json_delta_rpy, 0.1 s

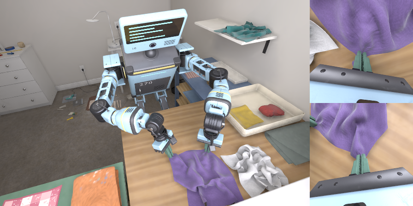R 648 -49 791, 25 24 -94, 67 -74 0, 3. L 666 147 774, 0 1 -100, -63 -78 -1, 3. Base. Camera 1073 -174 1488, -77 14 -63, 24 97 -8

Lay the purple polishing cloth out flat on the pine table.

{"right": {"grip": 0.05}, "left": {"position": {"x": 0.4, "y": -1.0, "z": 0.0}, "rotation": {"roll": 0.1, "pitch": 0.3, "yaw": -0.4}, "grip": 0.00}}
